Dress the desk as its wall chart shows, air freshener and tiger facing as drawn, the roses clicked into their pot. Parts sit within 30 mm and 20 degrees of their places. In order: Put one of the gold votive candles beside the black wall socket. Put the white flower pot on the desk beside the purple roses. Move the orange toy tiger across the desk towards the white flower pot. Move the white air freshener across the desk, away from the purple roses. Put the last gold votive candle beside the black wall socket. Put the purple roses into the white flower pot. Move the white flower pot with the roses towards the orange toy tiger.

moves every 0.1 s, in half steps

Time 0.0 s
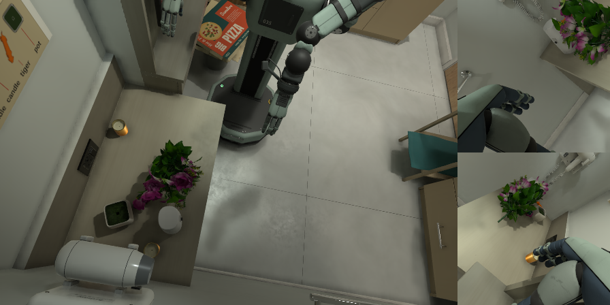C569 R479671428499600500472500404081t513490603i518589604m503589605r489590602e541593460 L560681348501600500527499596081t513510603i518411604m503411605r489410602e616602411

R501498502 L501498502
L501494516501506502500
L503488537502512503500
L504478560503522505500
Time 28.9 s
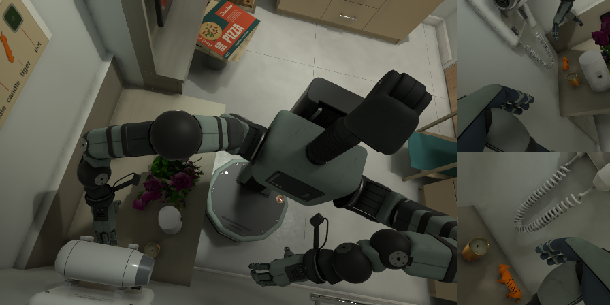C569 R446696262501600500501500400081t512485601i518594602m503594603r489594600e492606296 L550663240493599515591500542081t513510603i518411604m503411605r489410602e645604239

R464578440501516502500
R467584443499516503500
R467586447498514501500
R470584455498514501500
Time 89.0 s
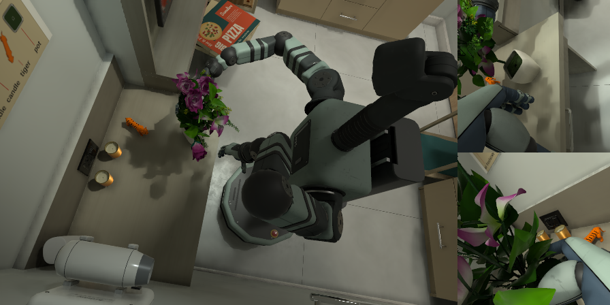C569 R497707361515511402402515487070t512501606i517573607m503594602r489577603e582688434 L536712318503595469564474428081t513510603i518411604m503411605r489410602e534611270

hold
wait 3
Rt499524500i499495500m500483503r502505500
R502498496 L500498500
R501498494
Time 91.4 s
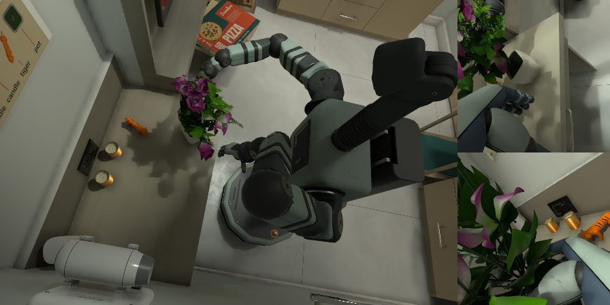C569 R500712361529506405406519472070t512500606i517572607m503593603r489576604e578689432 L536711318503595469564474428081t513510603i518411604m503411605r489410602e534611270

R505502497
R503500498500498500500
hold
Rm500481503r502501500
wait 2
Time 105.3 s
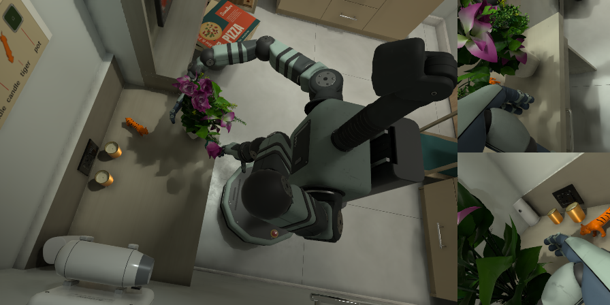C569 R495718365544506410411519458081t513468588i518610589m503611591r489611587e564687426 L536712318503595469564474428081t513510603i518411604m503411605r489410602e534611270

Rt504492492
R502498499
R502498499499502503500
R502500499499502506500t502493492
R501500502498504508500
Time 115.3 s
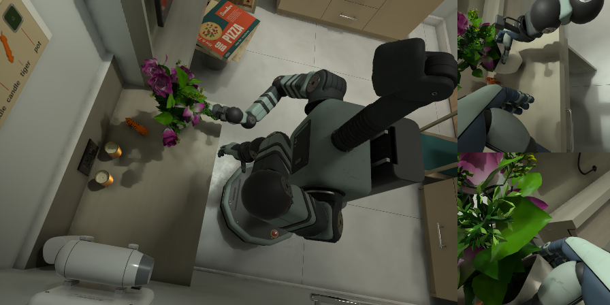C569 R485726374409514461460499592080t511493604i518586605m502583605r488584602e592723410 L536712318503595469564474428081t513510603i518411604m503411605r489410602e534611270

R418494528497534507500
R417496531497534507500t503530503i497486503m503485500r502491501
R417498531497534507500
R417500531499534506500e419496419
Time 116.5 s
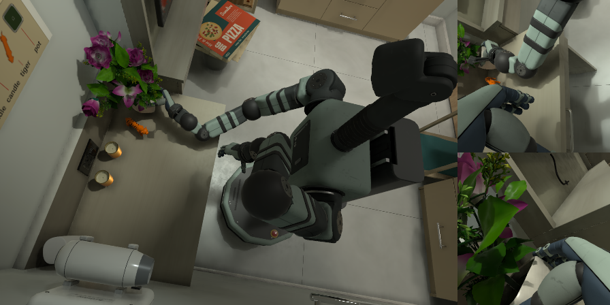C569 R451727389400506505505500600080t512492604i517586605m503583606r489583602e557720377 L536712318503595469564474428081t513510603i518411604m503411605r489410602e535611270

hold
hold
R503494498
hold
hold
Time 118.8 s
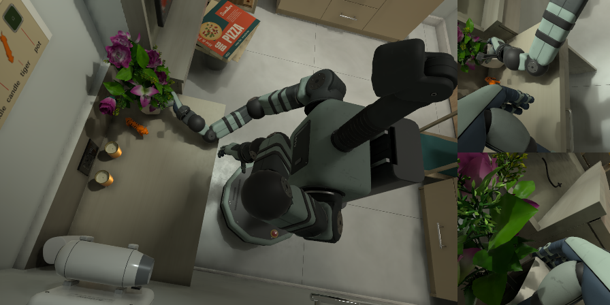C569 R458730389400505505505500600078t513493604i516584605m503583606r489583602e562723381 L536712318503595469564474428081t513510603i518411604m503411605r489410602e534611270

R509500499m501501500r500501500
R509498499t501500500i500501500
Rt501500501m500501500r500501500
R504496499i500501500m500501500r500501500
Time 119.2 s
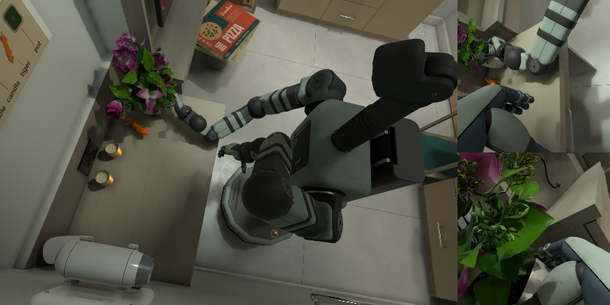C569 R460730389400506505505500600081t513490603i516586605m504585606r489585602e563724382 L536712318503595469564474428081t513510603i518411604m503411605r489410602e535611270

R504500499501500494500t501497499i500504498m500505500r500505500
R504508499499498488500t500493497i501509495m500509498r500509498
R504512499498494487500t499489494i501514492m499511495r500511496
R503514498500494486500t499492496i502515491m499509496
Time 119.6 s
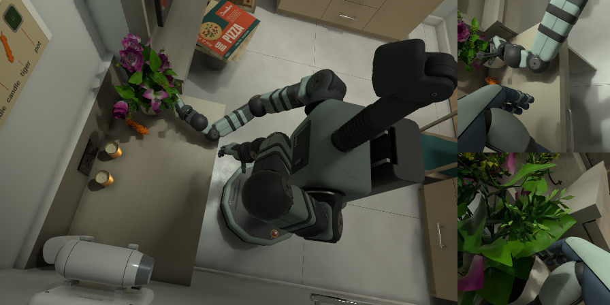C569 R460732389401514503503500600081t513482600i517594602m504594603r489595600e565724384 L536712318503595469564474428081t513510603i518411604m503411605r489410602e534611270

R504516499499494484500i502512493m499505497r500505497
R506514498499494484500t501500500i501504497
R506512498500496486500i500500499
R506510498501496487500t500501500i500499500
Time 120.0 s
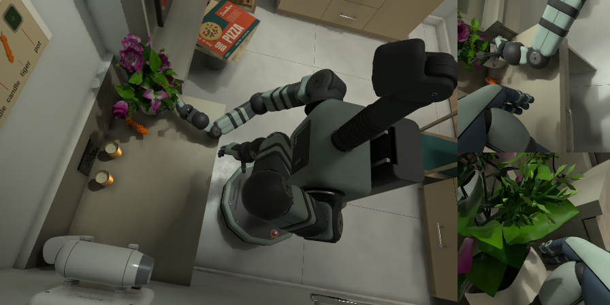C569 R461736388403525499499500600081t514481599i518598600m503597601r489598598e566724387 L536712318503595469564474428081t513510603i518411604m503411605r489410602e534611270

R504506499500496493500t499500500i500501499
Rt499500500
Rt499500500
hold
Rt500502501i500494503m500498501r500498501
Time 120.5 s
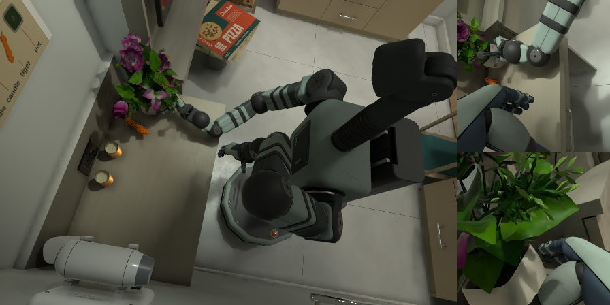C569 R461737388404527498498500600081t513482599i518596601m503597601r489598598e567724388 L536712318503595469564474428081t513510603i518411604m503411605r489410602e534611270

R500498500t500505503i500488504m500495503r500495503
R498498501500498500500t500509504i500486504m500492504r500492505
R497498499t500511504i500496501m500490503r500490504
R499500498500498500500t500509503i500504499m500489502r500488502
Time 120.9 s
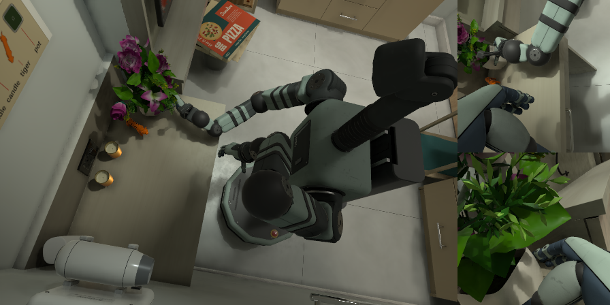C569 R461737389404527497497500600081t513487602i517584606m503588605r489589602e567724389 L536712318503595469564474428081t513510603i518411604m503411605r489410602e534611270

R499500498t500501500m500490500r500488500
R497500499500498500500t500498499m500490500r500489500e502502496
R497500502500498500500t500499499i500499500m500500501r500497500
R497500499500496500500t500513503i500493502m500499501
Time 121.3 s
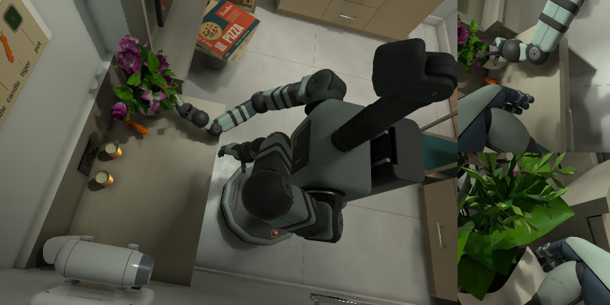C569 R460737389404527495495500600081t513487602i517586605m503582605r489579602e567724389 L536712318503595469564474428081t513510603i518411604m503411605r489410602e534611270

Rt500527504i500486503m500497500
R496498498t500535504i500483503m500491500r500497500
R490498499m500490500r500496500
R484498501502502499500t500532502
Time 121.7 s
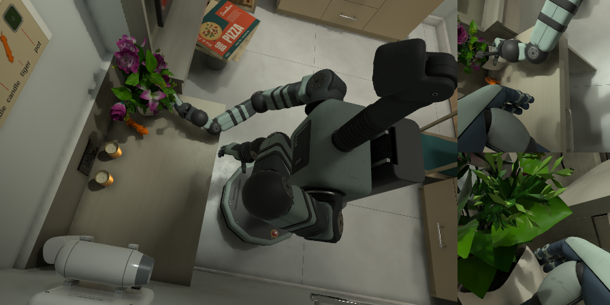C569 R458737389404527494494500600080t513490603i517584606m503582606r489578602e567724389 L536712318503595469564474428081t513510603i518411604m503411605r489410602e534611270

R481498501502506499500r500501500e473486489
R478498500500508500500r500503500e469482487
R477496501500508500500
R477498501500506500500r501498500
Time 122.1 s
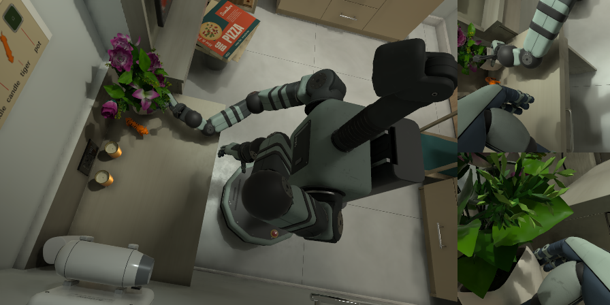C569 R453737389404528499499500600080t513491603i517584606m503582606r489581602e561721386 L536712318503595469564474428081t513510603i518411604m503411605r489410602e534611270

R479496502500506500500r501495500
R484496501500506500500
R490496499r500501500
R497498499
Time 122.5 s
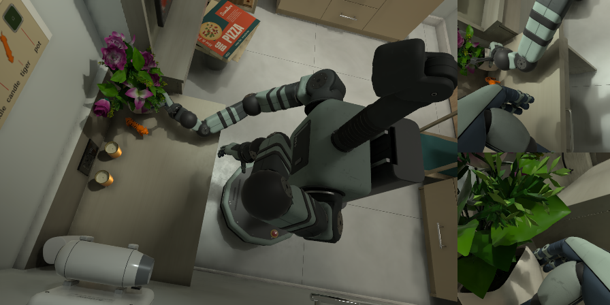C569 R450737390404527502502501600080t513491603i517584606m503582606r490580602e557719382 L536712318503595469564474428081t513510603i518411604m503411605r489410602e534611270

hold
Rt501532502r500498500
hold
hold
R500498500r500501500
hold
R500498500
Rr500498500
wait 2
R496498501502504499500i499485502r500501500
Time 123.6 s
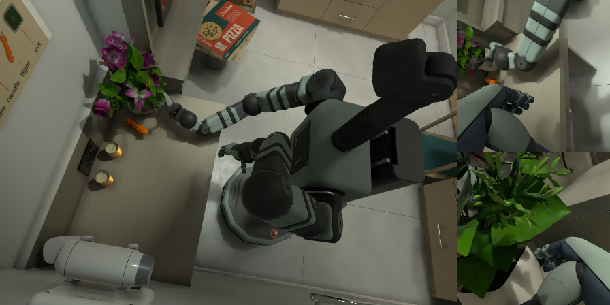C569 R450737390404527502502501600080t513491603i517584606m503582606r490579602e557719382 L536712318503595469564474428081t513510603i518411604m503411605r489410602e534611270

R491498501502506499500
R488498501500508500500
R488500503500508500500r500499500
R488500503500510500500
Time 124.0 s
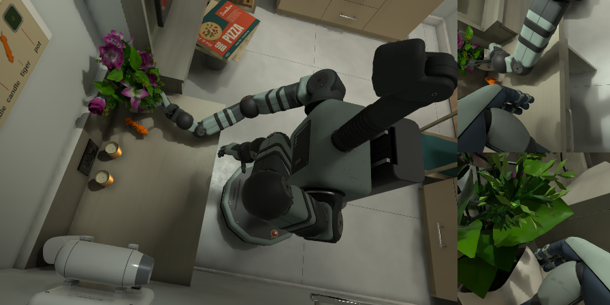C569 R447737390404528507507500600080t513491603i517584606m503582606r489580602e554717378 L536712318503595469564474428081t513510603i518411604m503411605r489410602e534611270

R488500503500510500500
R488500503500508500500
R488500503500508500500
R488500501500508500500
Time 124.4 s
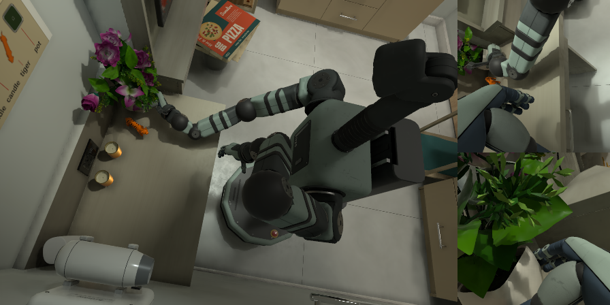C569 R444737391405527513514500599080t513491603i517584606m503582606r490579602e549712371 L536712318503595469564475428081t513510603i518411604m503411605r489410602e534611270

R491500501500508500500
R495500503
R499500503
hold
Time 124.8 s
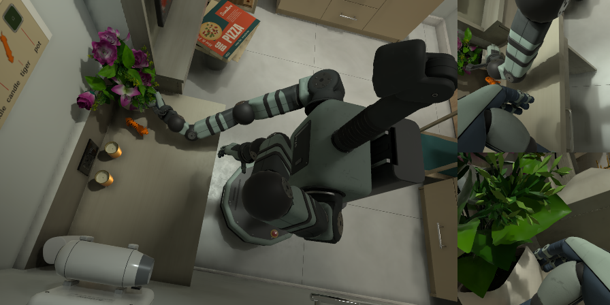C569 R443737391405527516517500599080t513491603i517584606m503582606r490579602e546709367 L536712318503595469564475428081t513510603i518411604m503411605r489410602e534611270

hold
Rt500516503i500493502m500495500
R503500501t500501500i500501500m500499500
R506498501t500499500m500501500r500501500
hold
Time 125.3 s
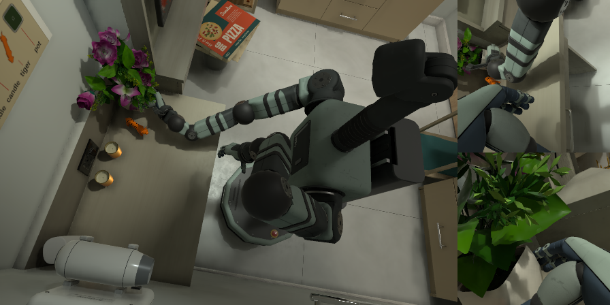C569 R443737391405527516517500599081t514488603i517586605m503583606r490579602e546709367 L535712318503595469564474428081t513510603i518411604m503411605r489410602e534611270

R507498500t500499500i500501500m500501500r500502500
R509496499i500502499r500502500
R522490497500496500500t499497499i500505498m500505500r500506500
R540484495500494500500t499494497i500512495m500510498r500509499
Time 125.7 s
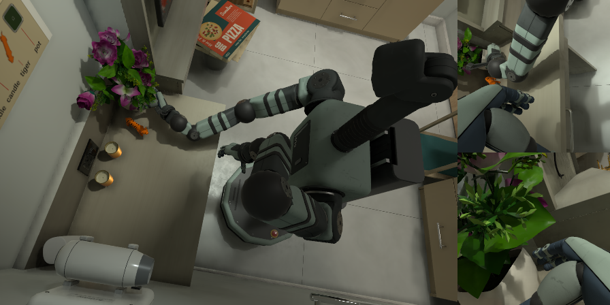C569 R446736391405528515515500599081t513486602i517586605m503586606r489584602e548712370 L535712318503595469564475428081t513510603i518411604m503411605r489410602e534611270

R556482494500490500500t499492495i500513493m500513495r500515496
R564478488500486500500t500494497i501512494r500513496
R574472482501478502500t500497498i501508495
R577468475501470502500t501500500i501505497e567526583
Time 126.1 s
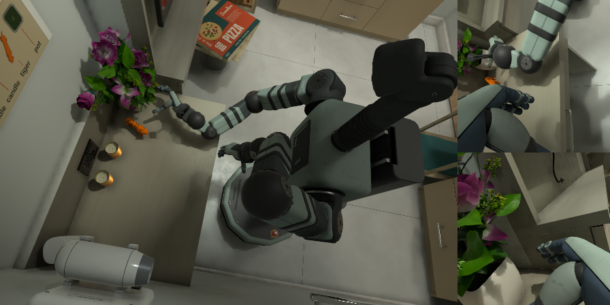C569 R461732388404528502502500600081t513480599i518597601m503597601r489598598e560720386 L536712318503595469564474428081t513510603i518411604m503411605r489410602e534611270

R578468472500466500500t500501500i500503498e569516581
R575466472500466500500t500502500e565504579
R569466471501466502500e562494574
R565468471499468503500
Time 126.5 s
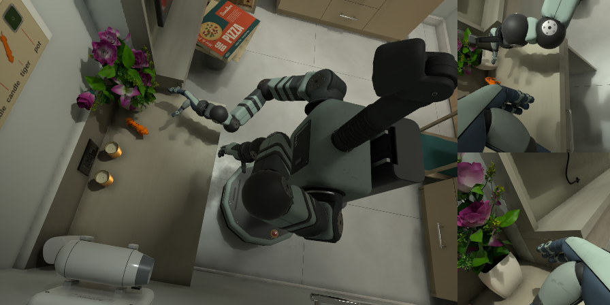C569 R476725381407528478477500597081t513482599i517596601m503598601r489598598e574722403 L536711318503595469564474428081t513510603i518411604m503411605r489410602e534611270

R554474476498474501500
R541482482500480500500
R522490490
R507494496501496502500
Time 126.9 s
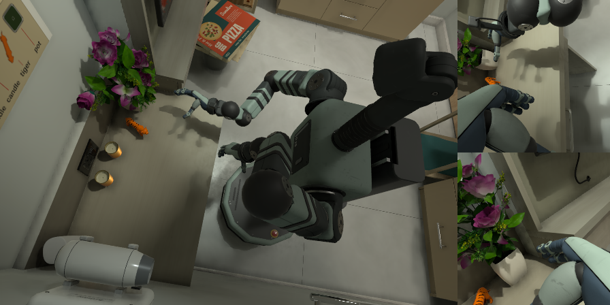C569 R484722378410528467466500594081t513482599i517596601m503598601r489598598e581719412 L536712318503595469564474428081t513510603i518411604m503411605r489410602e534611270

R501498497
hold
hold
hold
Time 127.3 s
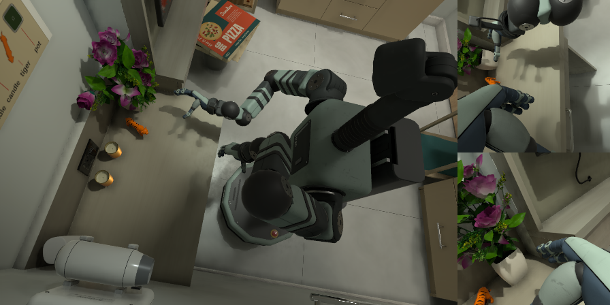C569 R484722378410528467465500594081t513482599i517596601m503598601r489598598e582718413 L536712318503595469564474428081t513510603i518411604m503411605r489410602e534611270

hold
hold
hold
hold
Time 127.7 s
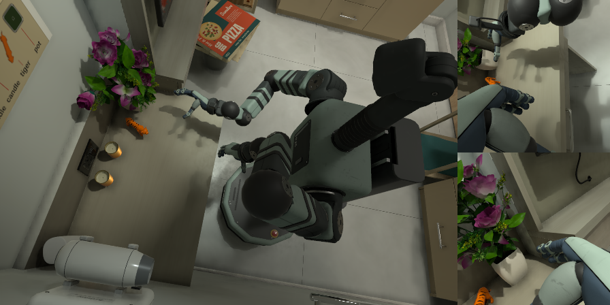C569 R484722378410528467465500594081t513482599i517596601m503598601r489598598e582718413 L536712318503595469564474428081t513510603i518411604m503411605r489410602e534611270

hold
hold
hold
hold
hold
hold
hold
hold
hold
hold
hold
hold
hold
hold
hold
hold
hold
hold
hold
hold
hold
hold
hold
hold
hold
hold
hold
hold
hold
hold
hold
Ri500501499
Ri500501499
hold
hold
hold
hold
hold
hold
hold
hold
hold
hold
hold
hold
hold
hold
hold
hold
hold
hold
hold
hold
hold
Ri500503498
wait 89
done
